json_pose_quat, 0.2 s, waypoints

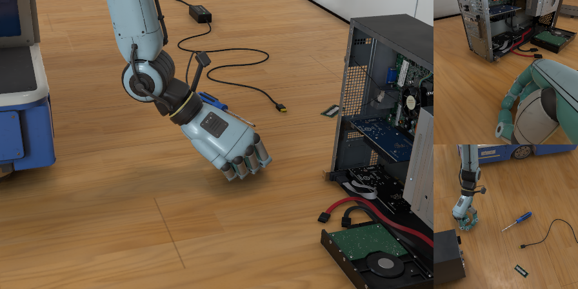R 377 624 3, -26 48 -84, 88 47 0, 0, tips 20 43 128, 23 62 130, 8 53 77, -12 50 68, -26 50 62. Camera 1283 236 573, -83 29 -47, 32 95 3
{"arm": {"position": [0.377, 0.624, 0.003], "rotation": [0.244, -0.494, -0.822, -0.144], "gripper": 0.000, "thumb": [0.020, 0.043, 0.128], "index": [0.023, 0.062, 0.130], "middle": [0.008, 0.053, 0.077], "ring": [-0.012, 0.050, 0.068], "little": [-0.026, 0.050, 0.062]}}

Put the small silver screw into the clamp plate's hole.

{"arm": {"position": [0.377, 0.623, 0.006], "thumb": [0.021, 0.047, 0.126], "index": [0.023, 0.058, 0.128], "little": [-0.025, 0.049, 0.062]}}
